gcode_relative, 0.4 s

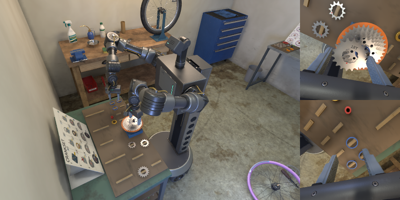R 467 -193 985, 0 0 -100, 91 -42 0, 53. L 408 92 1014, 0 0 -100, 33 -94 0, 75. Base. Camera 674 812 1905, -34 -65 -68, -91 42 4

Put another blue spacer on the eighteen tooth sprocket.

T1 G91 G1 X0.5 Y-3.5 Z-66.9
T2 G91 G1 X3.7 Y-28.9 Z-24.1 A0.0 B0.5 C-2.9 S61.8
